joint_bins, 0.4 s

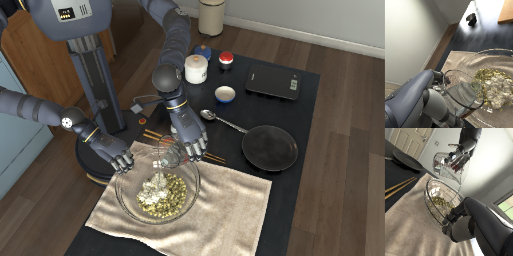R joints 71 25 -89 79 -137 28 -142, 673 5 991, 27 20 -94, 74 58 34, 1, tips 16 36 124, 21 52 126, 4 52 124, -13 51 122, -29 57 110. L joints 81 15 -66 48 47 -77 41, 755 169 1098, -9 2 -100, -98 -19 9, 86, tips 15 11 123, 21 -91 125, 5 -91 126, -13 -88 122, -28 -82 109. Torso joints 798. Camera 1220 -9 1833, -56 24 -79, 40 92 0

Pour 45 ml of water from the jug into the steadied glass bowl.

128 128 128 128 128 128 128 0 128 128 128 128 128 128 128 128 128 128 128 128 128 128 128 128 128 128 128 128 128 128 190 128 128 128 128 128 128 128 128 128 128 128 128 128 128 128 128
